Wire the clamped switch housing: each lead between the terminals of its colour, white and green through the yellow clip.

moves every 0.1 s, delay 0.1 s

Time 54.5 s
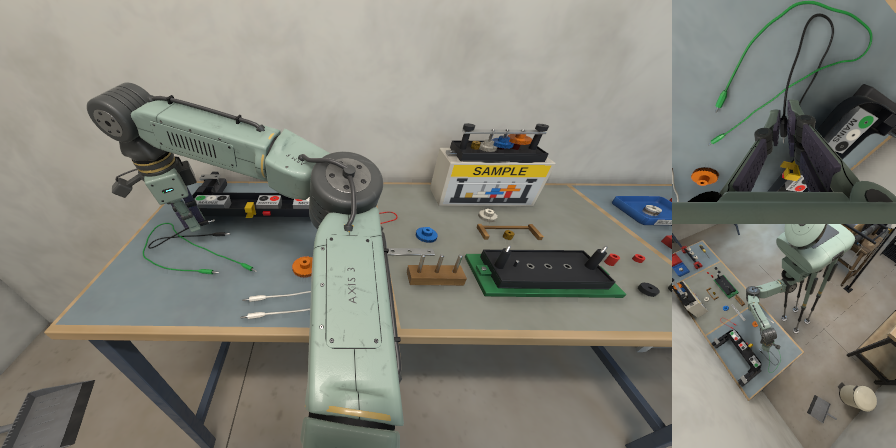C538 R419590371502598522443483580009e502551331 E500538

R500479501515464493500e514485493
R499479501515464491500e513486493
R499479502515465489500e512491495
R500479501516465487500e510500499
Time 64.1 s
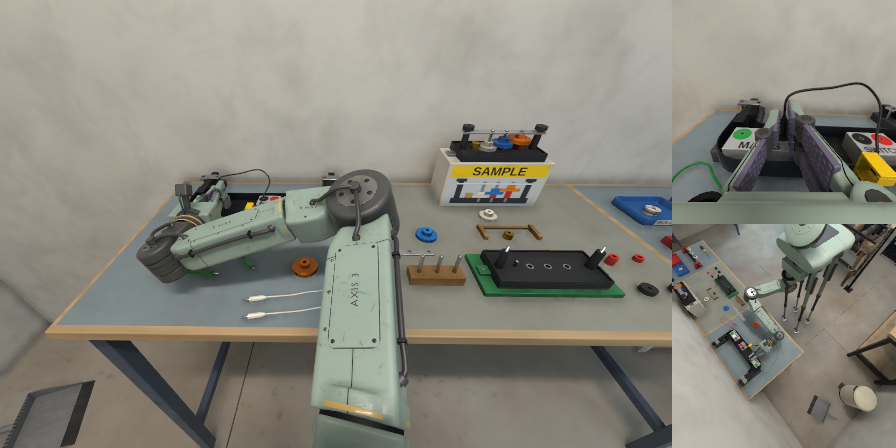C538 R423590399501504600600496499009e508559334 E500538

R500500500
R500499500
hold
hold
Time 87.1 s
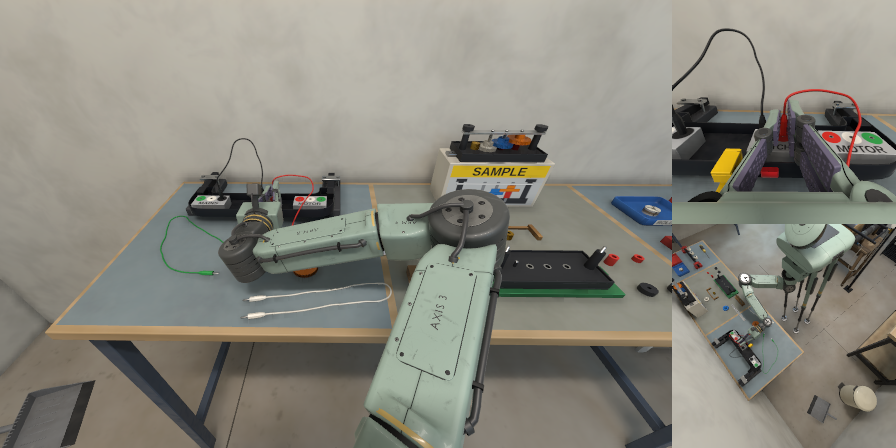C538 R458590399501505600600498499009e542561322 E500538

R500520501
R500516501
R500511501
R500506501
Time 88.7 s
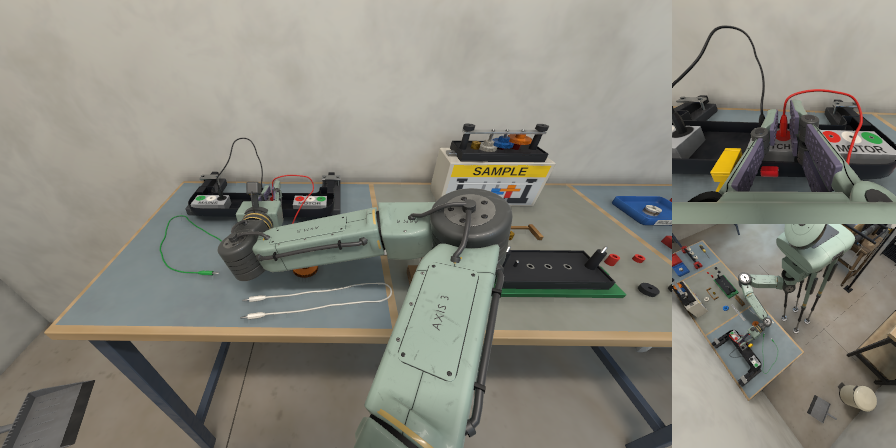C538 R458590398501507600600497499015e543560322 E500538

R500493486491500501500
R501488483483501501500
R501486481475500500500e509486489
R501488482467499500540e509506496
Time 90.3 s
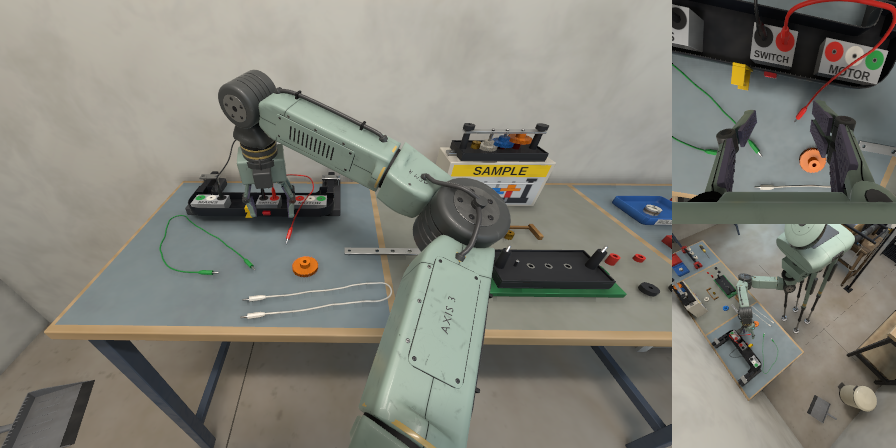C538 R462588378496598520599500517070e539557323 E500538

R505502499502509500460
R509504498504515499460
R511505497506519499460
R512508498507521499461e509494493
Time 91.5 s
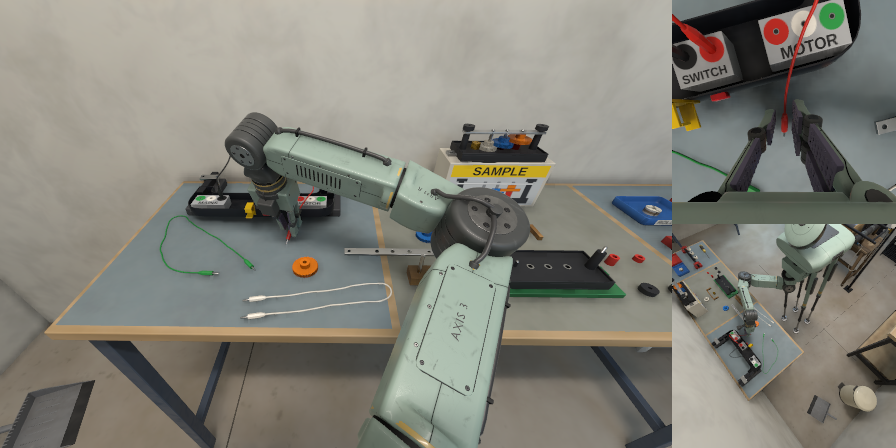C538 R470601379509594532596500473021e544559320 E500538

R501505502500500500479
R500502501
hold
hold
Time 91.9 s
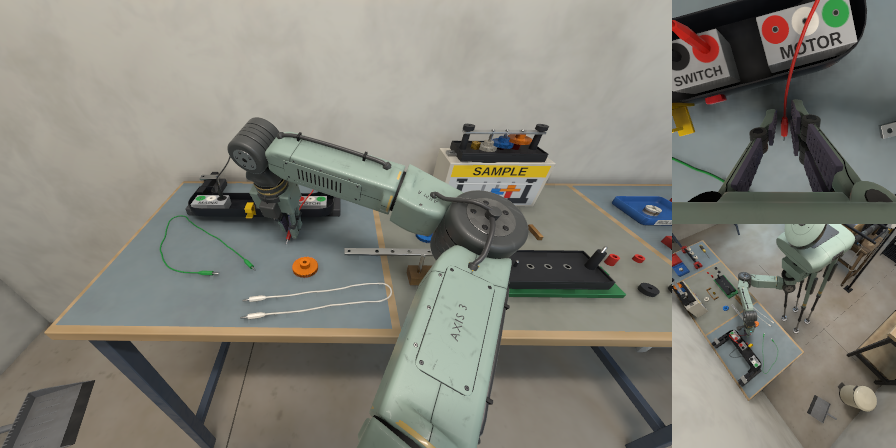C538 R470603380509594532596500473014e545560321 E500538

hold
hold
hold
hold
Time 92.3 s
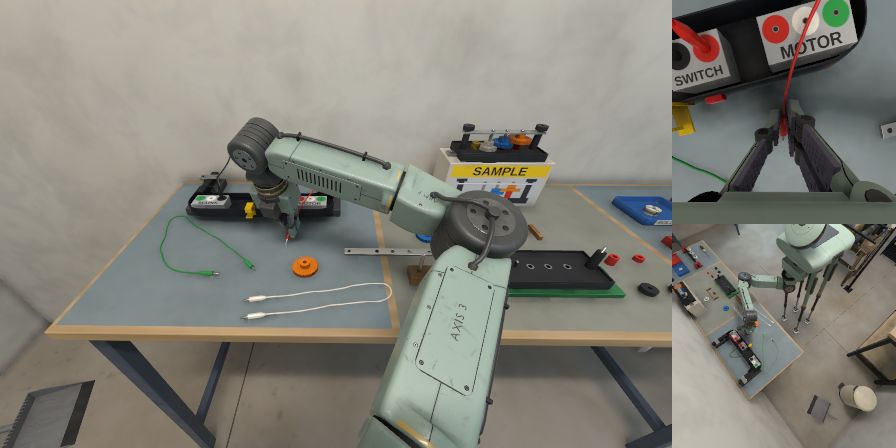C538 R470602380509594532596500473008e545560321 E500538

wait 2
R500495499
R499489497502499500500
R499481497506497499500
R500476499511495498500e505484491
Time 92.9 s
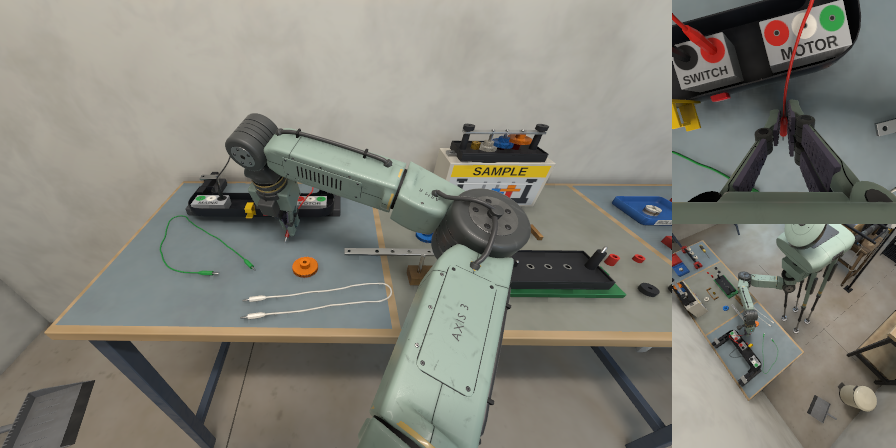C538 R470600379509594534596500474008e545559320 E500538

R502471503518493497500e512482485
R503471506525490496500
R505475510531489495500
R506481514535490494500
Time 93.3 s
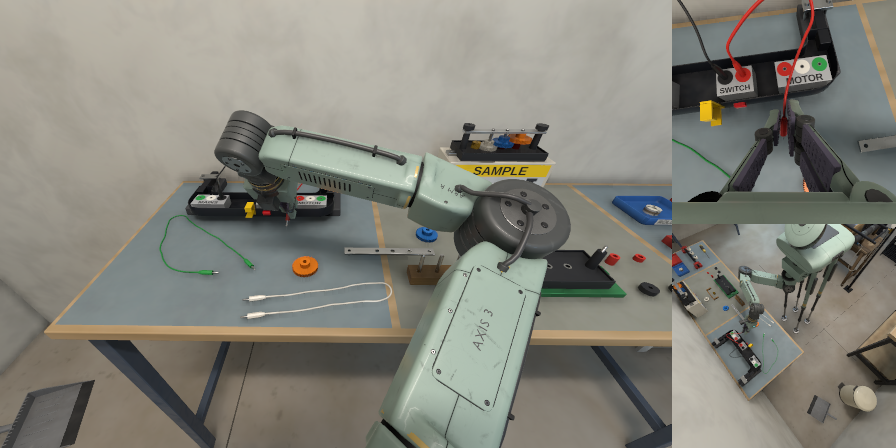C538 R471587381508579561599501486008e549553315 E500538

R506488517535492495500
R506494520534493496500
R505499523527494497500
R503502525519496499500
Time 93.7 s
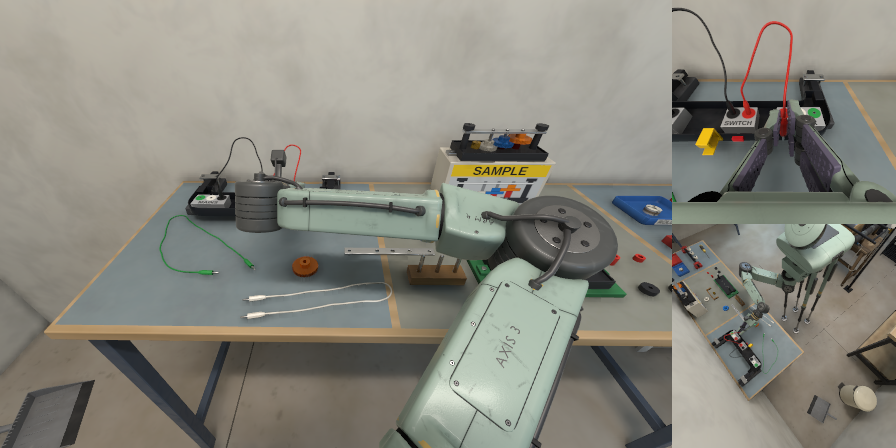C538 R474583388504540591600498497008e558555308 E500538

R502502524511498500500
R501501522e497506505
R501500517502500500500e496500504
R501500510
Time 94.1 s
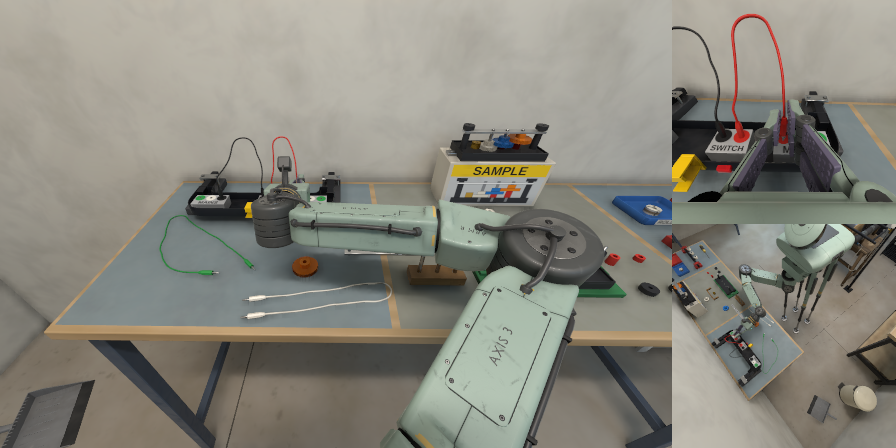C538 R474584398502527596600498499008e559560309 E500538

R500500504
hold
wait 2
R500501501
R500503501
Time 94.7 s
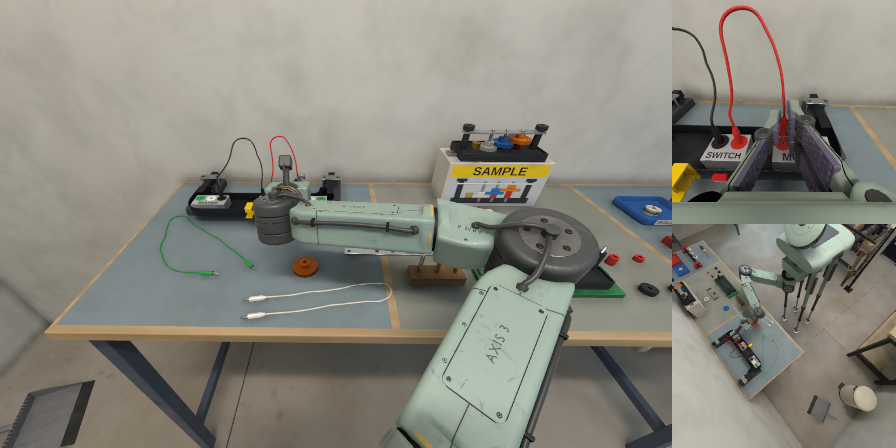C538 R474584400502527596600498499008e558560310 E500538

R500506500
R500509500
R500512500
R500515500
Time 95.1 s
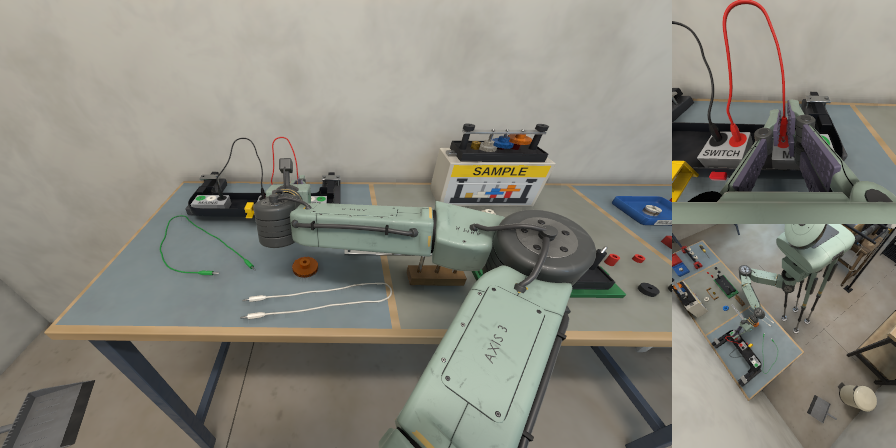C538 R475586400502526596600498499008e558561310 E500538

R500518501
R500521501
R500520501
hold
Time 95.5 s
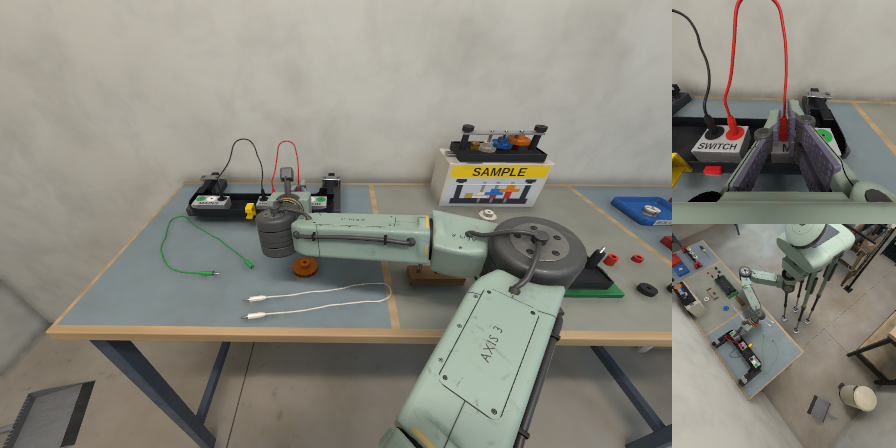C538 R475590400502524597600497499009e558565312 E500538

R500511502
R500506502
R500503502
R500500501
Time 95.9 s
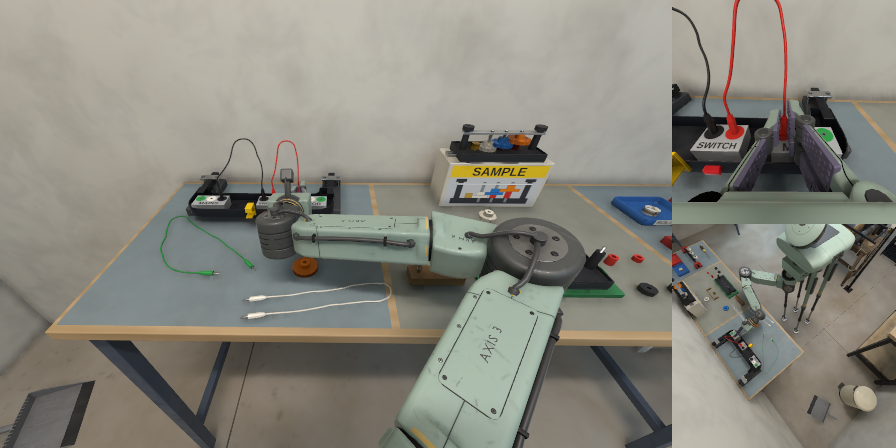C538 R475590400502525597600498499008e558564311 E500538

hold
R500500501
hold
hold
R500500501499500499510
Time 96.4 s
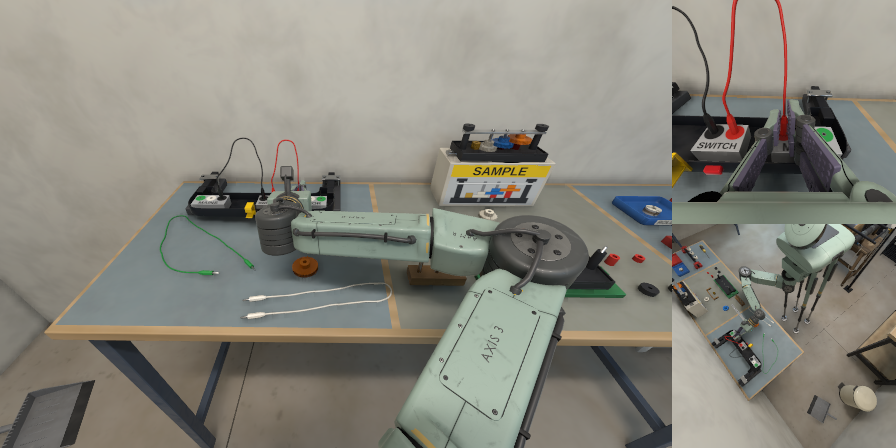C538 R475590400502527596600498499008e558563311 E500538

R500500501499500499507
R500500501500500500500
hold
R500499498
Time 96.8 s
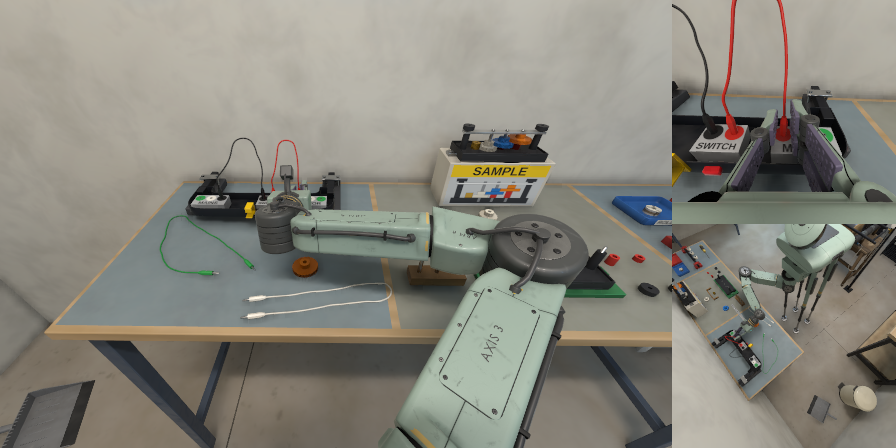C538 R475590400502527596600497499015e558563311 E500538

R500498494
R500495490496500500500
R500490486491500501500
R500485481485501502500
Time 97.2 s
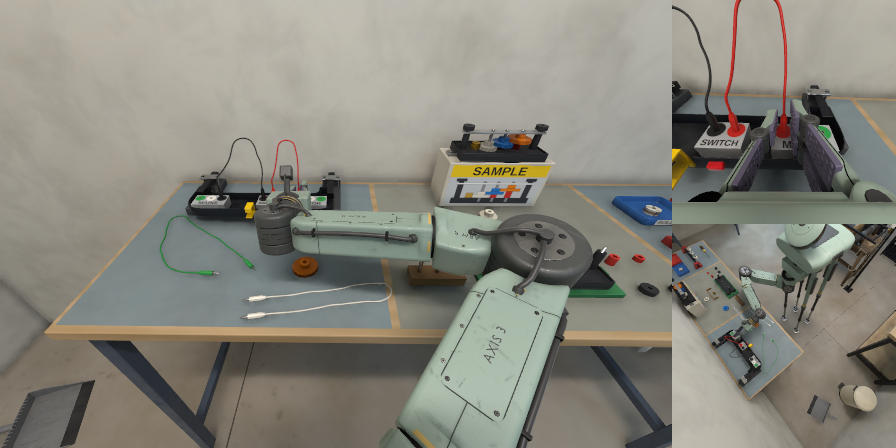C538 R475589398502529596600497499015e559562310 E500538

R500481476478502504500
R498481470473504508525
R495482462469508513500
R494486454468515518500e490486503
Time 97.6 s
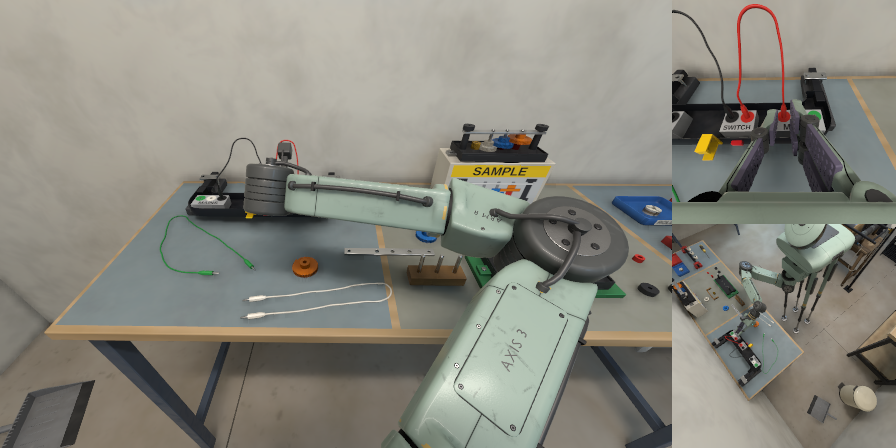C538 R474582388502555584600503496016e559553307 E500538

R493492448469521521500e490490504
R493497443469527521500e490493505
R493501443470530519500e491496506
R493502443470533516500e492495505
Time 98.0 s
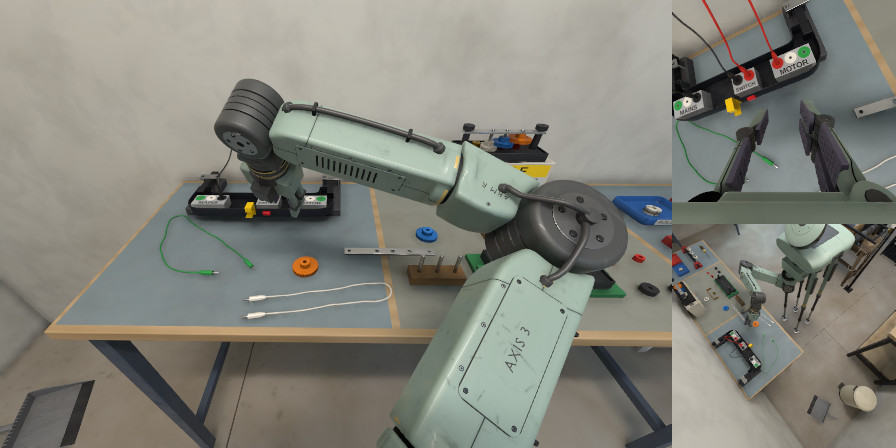C538 R471577364499588547587524457040e554548308 E500538

R493504442470535513500e493494503
R493508443473536509500e497494499
R493513445477537507500e502494495
R495518453483533504500e506496492
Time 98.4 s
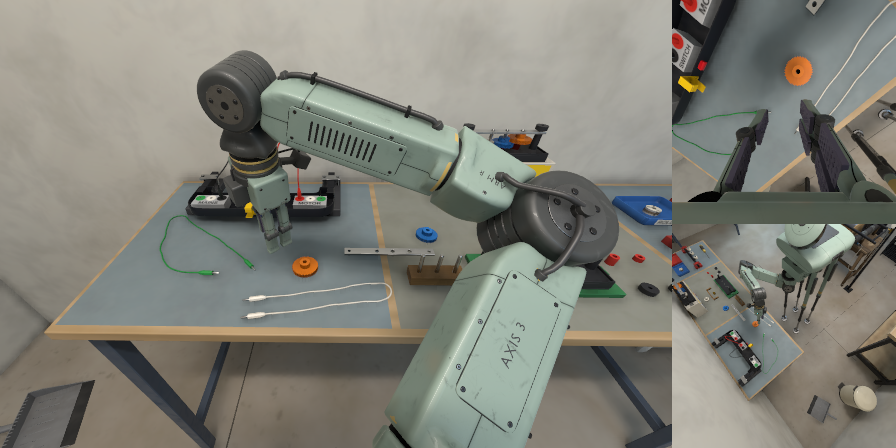C538 R468580340496599511550511414040e554546308 E500538

R496522462489527502500e507496491
R497523473494519501500
R498519484497511501500
R499513492499505500500
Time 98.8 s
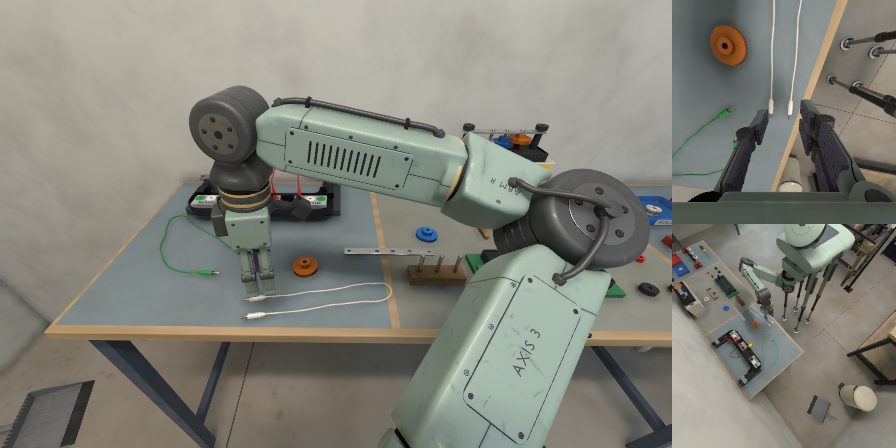C538 R466588325494600500518501402040e556545305 E500538

R500506497499502500500
hold
hold
R499504500500500500481
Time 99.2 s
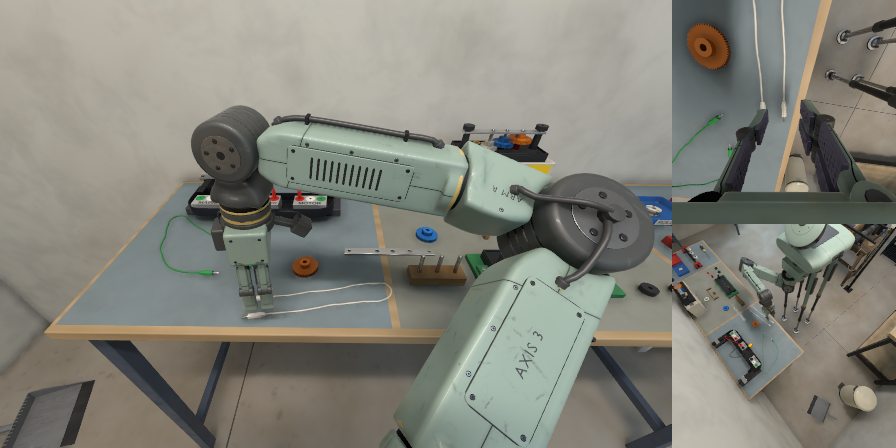C538 R466591324494600499515500401040e557545305 E500538

R499509500
R499515500500499500500
R499520500e502507502
R498523500e502506502
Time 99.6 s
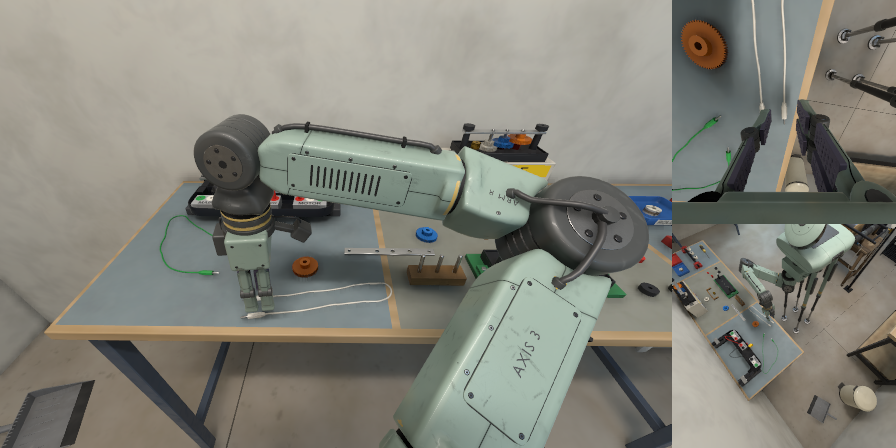C538 R466594324494600499516500401029e557547306 E500538

R498522500
R498519499501499500500
R499514500
R500509500
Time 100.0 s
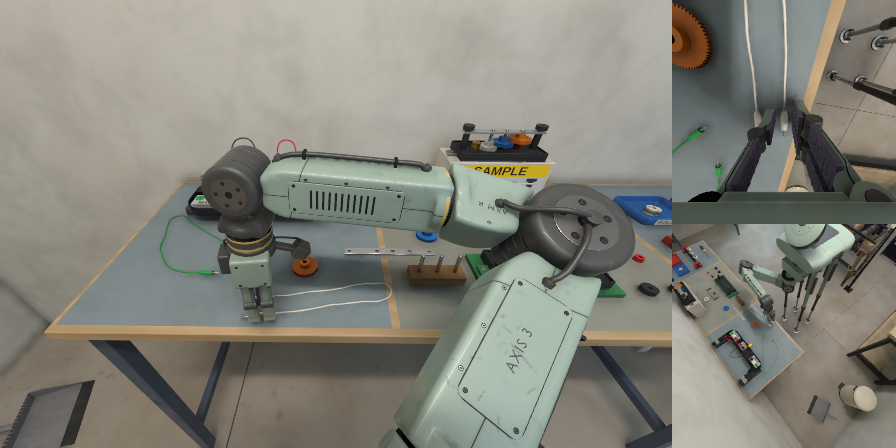C538 R465603324494600499516500401021e557550307 E500538

R500506500500500501479
hold
hold
hold
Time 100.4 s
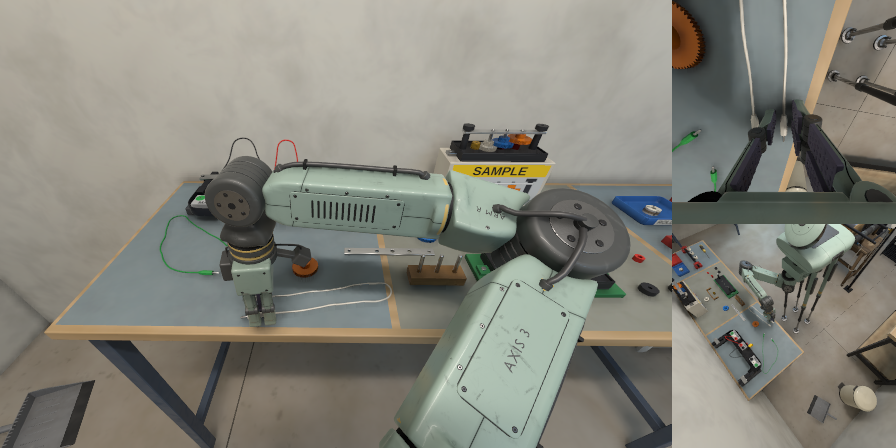C538 R465606324494600499517500401018e557551307 E500538

R500501501500500500500
hold
hold
hold
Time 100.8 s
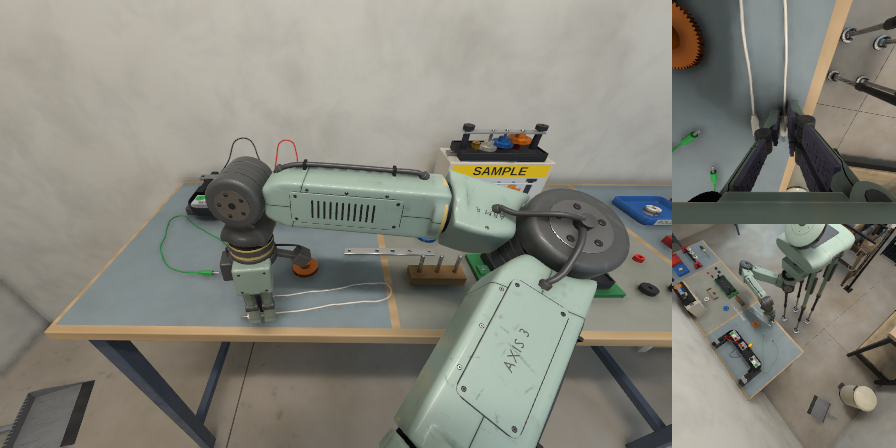C538 R465606324494600499517500401009e557552307 E500538

R500495500
R500488500501499501500
R501477501504496503500e505494492
R501467501508491505500e509495488
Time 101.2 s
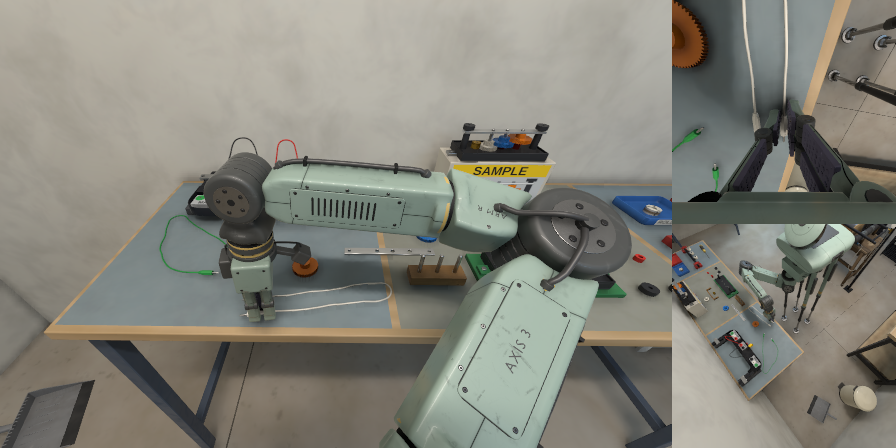C538 R465604324493600500517501402009e558551307 E500538

R500457501513486509500e515502485
R499450501518481512500e519510484
R499447502524477513500e521517484
R499447502527475512500e519522487
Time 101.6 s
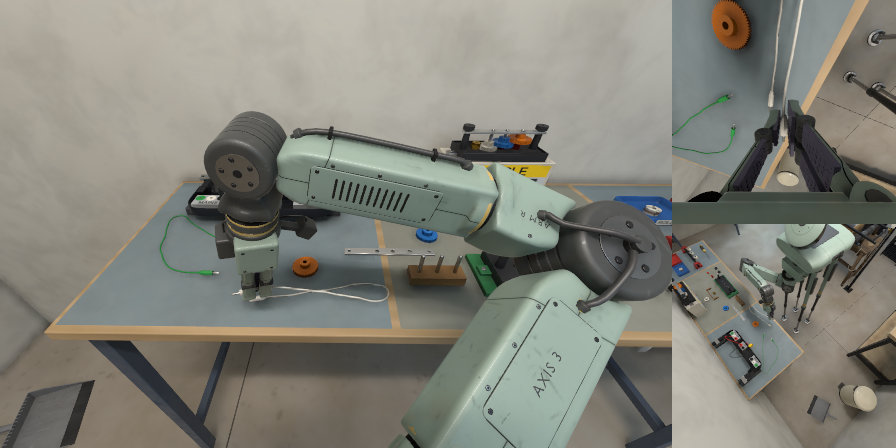C538 R465587324480597515534521408009e563552301 E500538

R498445502530475511500e516525491
R498445502532476510500e513525493
R498446502534479508500e510524496
R499446502535481507500e506522498
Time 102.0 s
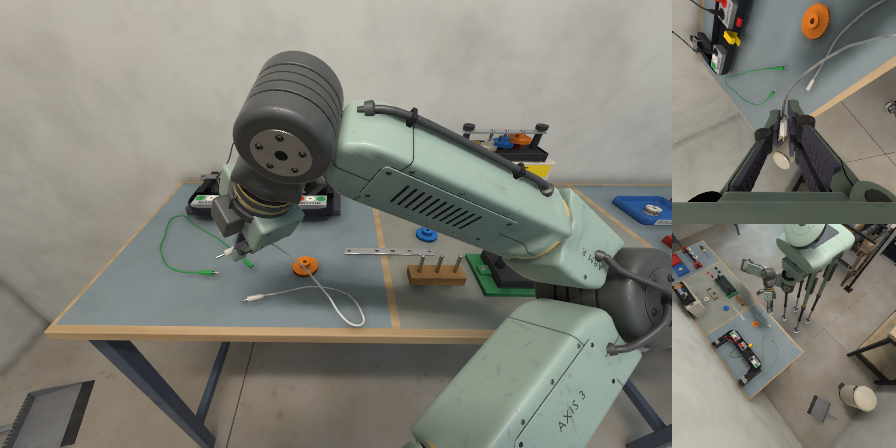C538 R464564325456579542555561443009e570561296 E500538

R497445502536483505500e503519502
R496444502538485503500e501516504
R494446503539488502500e499515506
R493446503539490502500e497513507
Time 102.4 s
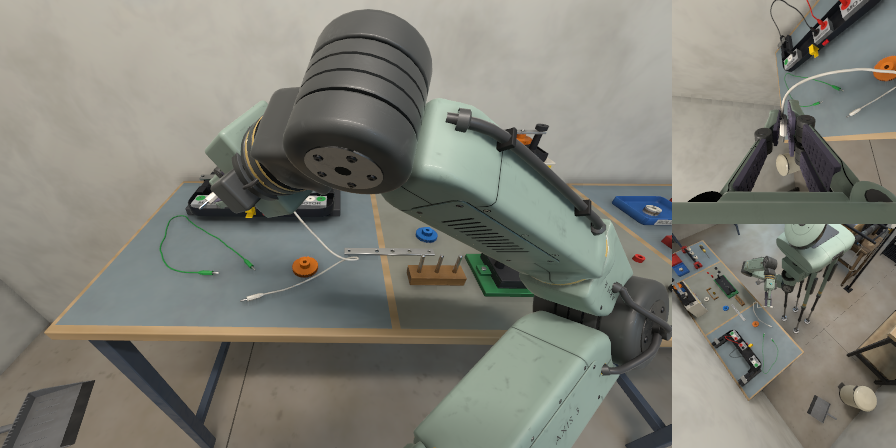C538 R464541326438548562558581496009e572568297 E500538

R492445503540493501500e496508507
R492443503541496499500
R492443503539498495500
R491442504536499491500
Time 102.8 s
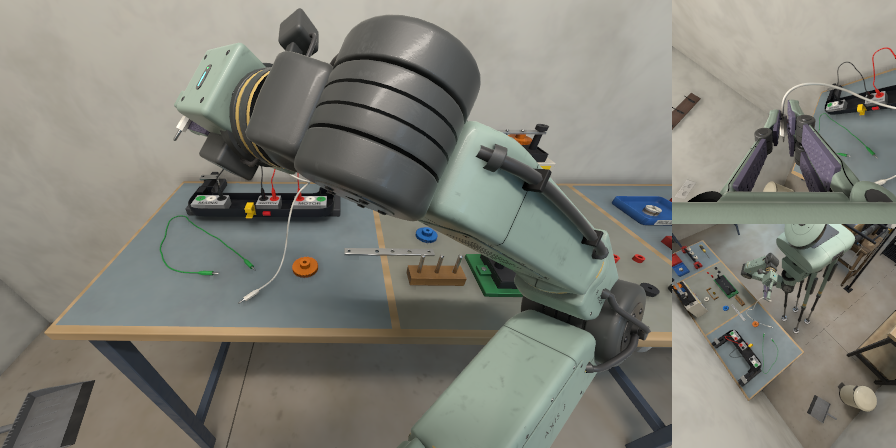C538 R461518327431510572557569545009e570571299 E500538

R488441504533501486500
R485442505530502482500
R476448509528503478500e484452498
R467458513526504477500
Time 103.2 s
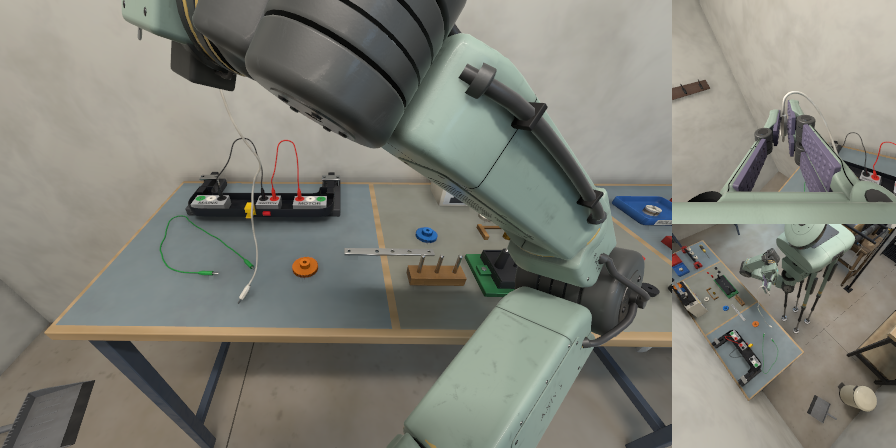C538 R456494329431490571567528569009e565559302 E500538

R455470517523504478500
R448482520518503482500
R448491521514502487500e459477523
R455497518509501492500e453496537
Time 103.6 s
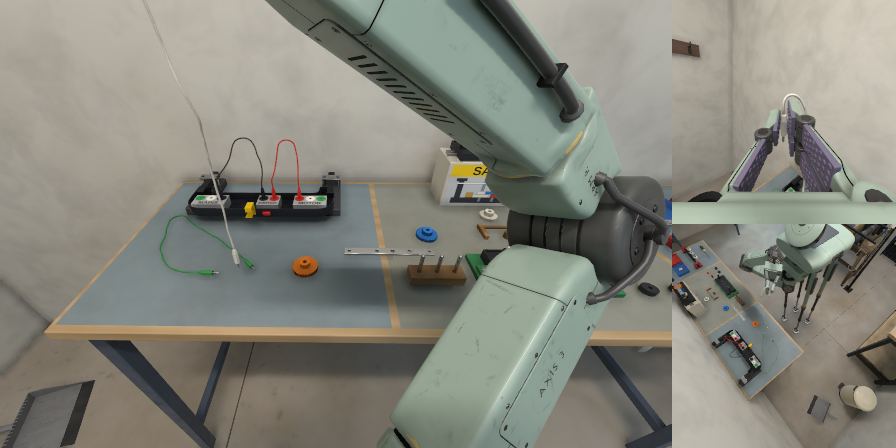C538 R439480336431488571572484567009e555539303 E500538

R465500513e457506536
R476501509e467507525
R489501504e483505513
Re494502505
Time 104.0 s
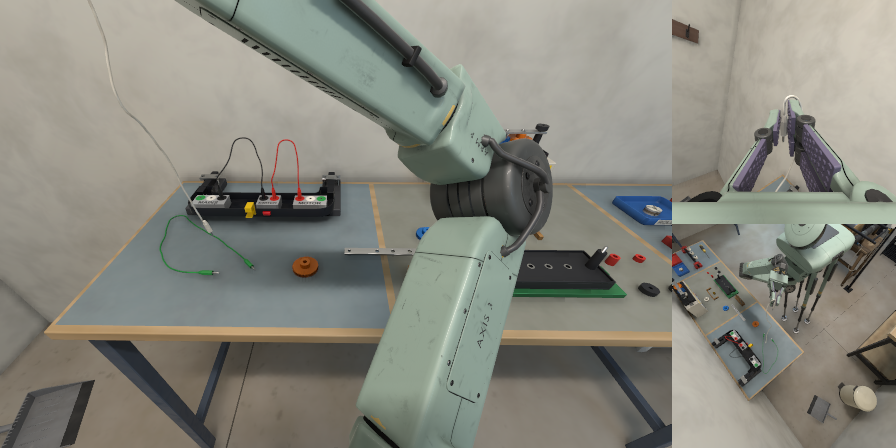C538 R424479341430488571571473565009e538539315 E500538

hold
R499500499
hold
hold
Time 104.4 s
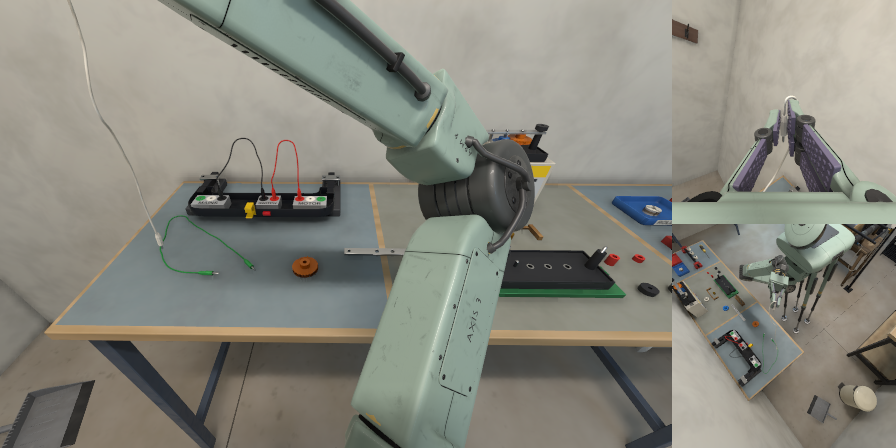C538 R423479342430488571571473565009e537540317 E500538

hold
hold
hold
hold
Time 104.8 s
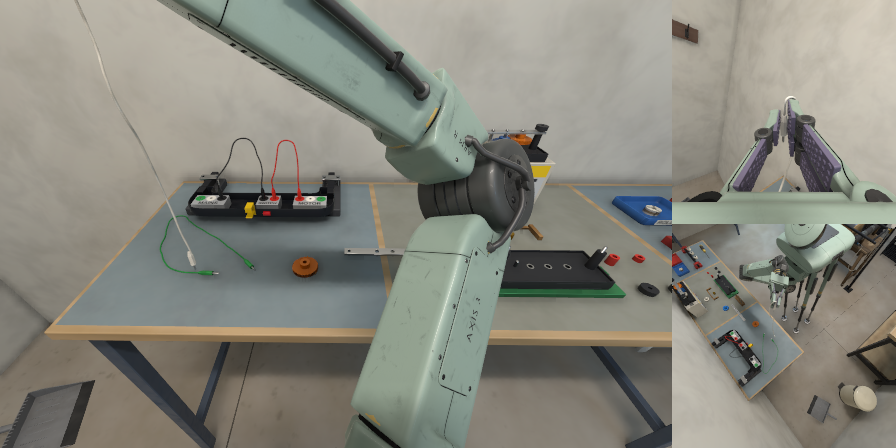C538 R423479342430488571571473565009e537540317 E500538

hold
hold
hold
hold
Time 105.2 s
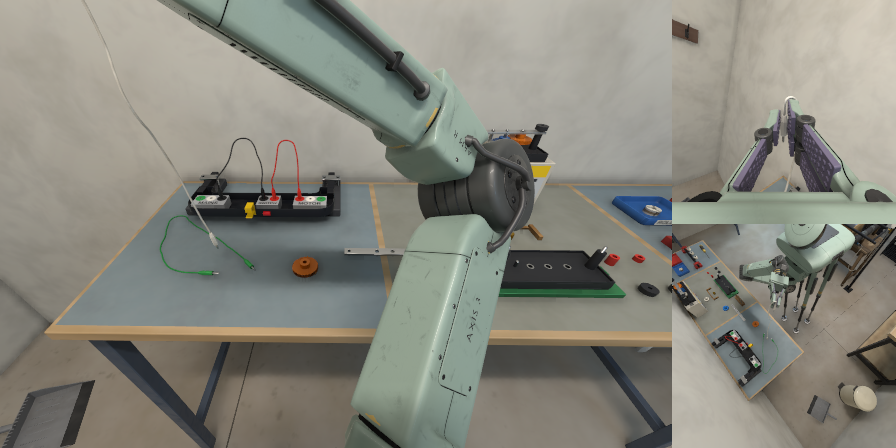C538 R423479342430488571571473565009e537540317 E500538

hold
hold
hold
hold
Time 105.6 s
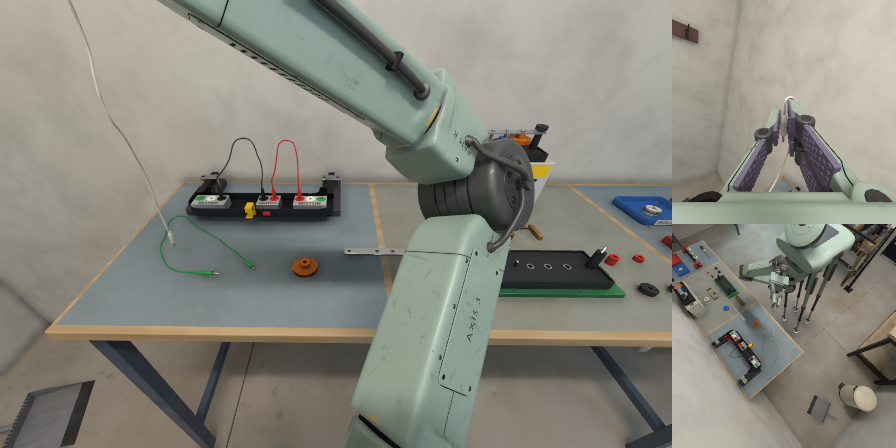C538 R423479342430488571571473565009e537540317 E500538

hold
hold
hold
hold
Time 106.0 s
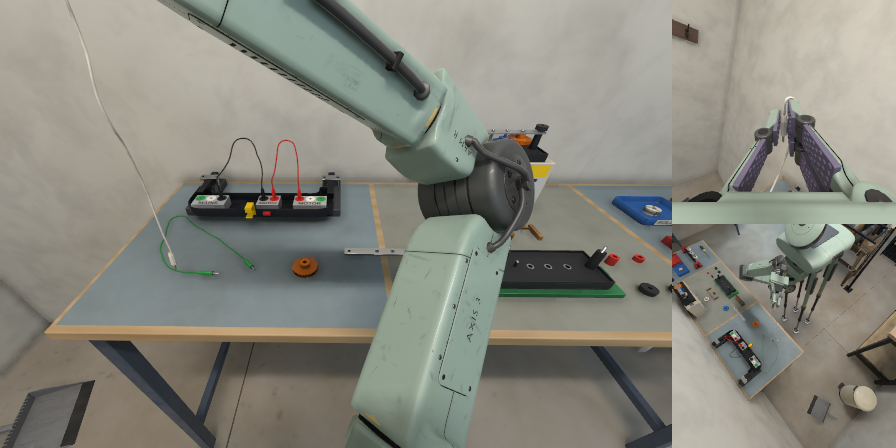C538 R423479342430488571571473565009e537540317 E500538

hold
hold
hold
hold
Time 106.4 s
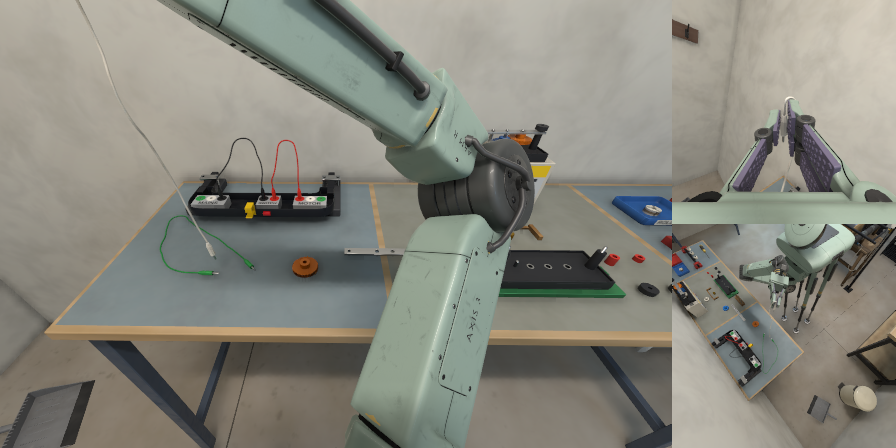C538 R423479342430488571571473565009e537540317 E500538

hold
hold
hold
hold
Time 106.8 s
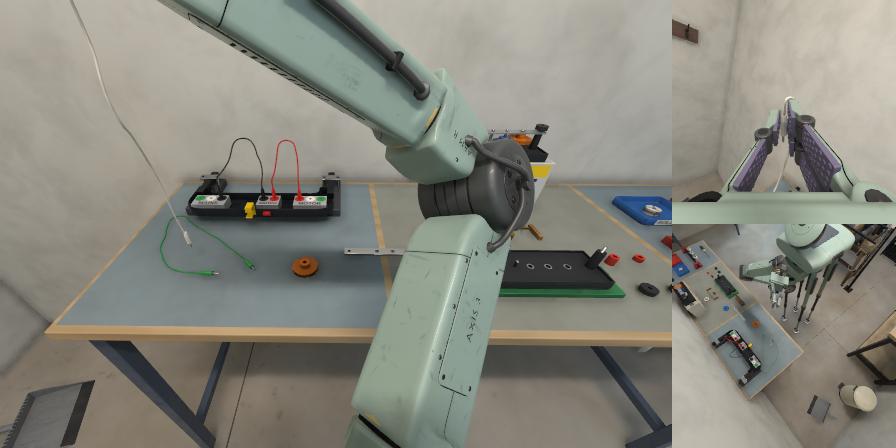C538 R423479342430488571571473565009e537540317 E500538

hold
hold
hold
hold
